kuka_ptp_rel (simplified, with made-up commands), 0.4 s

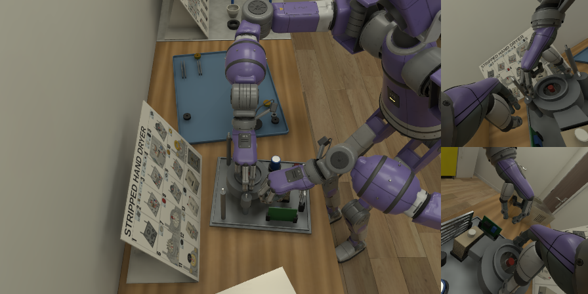R joints 121 31 -101 91 92 -42 -2, 558 5 112, 1 0 -100, 47 89 1, 94, tips 15 -7 124, 24 101 125, 6 104 125, -10 40 64. L joints 93 54 -71 121 36 -61 54, 550 121 135, 24 -8 -97, -92 31 -26, 13, tips 15 -33 124, 23 -61 125, 6 -60 126, -10 -40 66. Torso joints 393. Base. Camera 906 560 1027, -27 -57 -78, -90 44 -1

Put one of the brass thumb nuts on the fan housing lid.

R: PTP_REL {A1 3.37, A2 2.05, A3 0.28, A4 4.05, A5 -0.24, A6 0.70, A7 3.87}
R: GRIP(86.3)
R: SET_thumb({thumb_x 0.0, thumb_y 2.3, thumb_z 0.0})
R: SET_index({index_x 0.1, index_y -2.3, index_z 0.0})
R: SET_middle({middle_x 0.1, middle_y -1.9, middle_z 0.0})
L: PTP_REL {A1 6.76, A2 -13.58, A3 2.06, A4 -11.11, A5 0.27, A6 -21.38, A7 11.51}
L: GRIP(24.2)
L: SET_thumb({thumb_x -0.1, thumb_y 5.3, thumb_z 0.0})
L: SET_index({index_x 0.0, index_y -4.3, index_z 0.0})
L: SET_middle({middle_x 0.0, middle_y -5.3, middle_z 0.0})
